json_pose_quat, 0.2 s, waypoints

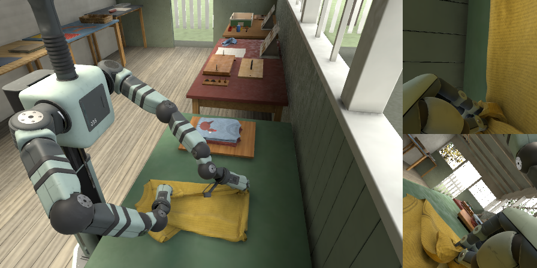R 370 -52 834, -10 58 -81, -15 79 59, 0, tips 11 32 104, 18 41 105, 2 41 106, -11 38 102. L 672 41 837, 23 53 -82, -97 20 -15, 0, tips 13 -30 105, 18 -42 106, 3 -42 106, -10 -38 102. Base. Camera 676 -679 1610, -19 80 -58, 98 22 -2
{"right": {"position": [0.370, -0.052, 0.834], "rotation": [0.022, 0.088, -0.946, -0.311], "gripper": 0.000, "thumb": [0.011, 0.032, 0.104], "index": [0.018, 0.041, 0.105], "middle": [0.002, 0.041, 0.106], "ring": [-0.011, 0.038, 0.102]}, "left": {"position": [0.672, 0.041, 0.837], "rotation": [0.272, -0.619, 0.725, 0.131], "gripper": 0.000, "thumb": [0.013, -0.030, 0.105], "index": [0.018, -0.042, 0.106], "middle": [0.003, -0.042, 0.106], "ring": [-0.010, -0.038, 0.102]}, "base": [0.000, 0.000, 0.000]}

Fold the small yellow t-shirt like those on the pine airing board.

{"right": {"rotation": [0.022, 0.088, -0.946, -0.312], "thumb": [0.018, 0.067, 0.083], "index": [0.015, 0.019, 0.092], "middle": [0.004, 0.030, 0.099], "ring": [-0.011, 0.039, 0.102]}, "left": {"position": [0.672, 0.041, 0.836], "thumb": [0.018, -0.068, 0.083], "index": [0.014, -0.018, 0.091], "middle": [0.004, -0.030, 0.099]}}
